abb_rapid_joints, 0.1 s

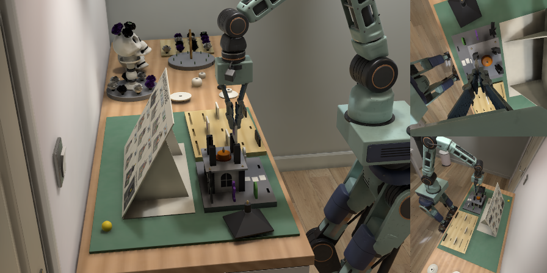R joints -12 14 3 106 -1 61 104, 455 112 216, 0 0 -100, 100 3 0, 4. Torso joints 382. Base. Camera 637 1653 918, -6 -90 -43, -100 8 -4
MoveAbsJ [-12.4,13.7,2.9,105.8,-0.9,60.5,103.9], vmax, fine, tool0;
g_MoveTo 4.5;
Set_torso [382.1];
Set_base [0.0,0.0,0.0];

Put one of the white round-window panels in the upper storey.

MoveAbsJ [-12.5,13.8,2.8,106.5,-1.1,59.4,104.1], vmax, fine, tool0;
g_MoveTo 0.0;
Set_base [-0.1,0.1,0.0];
